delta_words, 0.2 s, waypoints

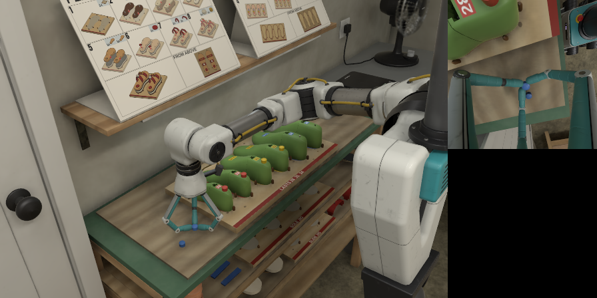R -111 772 835, 0 100 0, 2 0 -100, 9, tips 0 -5 166, 13 7 167, -12 6 167. Base. Camera 785, -3 53 85, 100 5 0

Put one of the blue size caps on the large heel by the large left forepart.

R right 15 up 20 away 16 close 9t500501500i495498498m506498497 B500500500
